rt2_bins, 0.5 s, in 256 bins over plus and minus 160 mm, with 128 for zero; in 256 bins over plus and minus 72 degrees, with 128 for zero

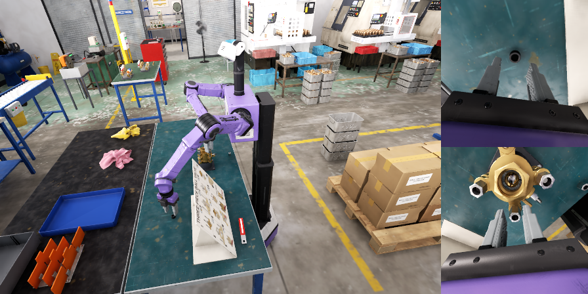R 263 115 159, 0 0 -100, -65 -76 0, 29. L 482 499 55, 0 0 -100, -90 44 0, 44. Base. Camera 236 1339 982, -3 -83 -55, -100 8 -6

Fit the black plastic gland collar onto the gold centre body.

0 128 128 128 128 128 234 176 128 128 128 128 128 128 135 128 128 128
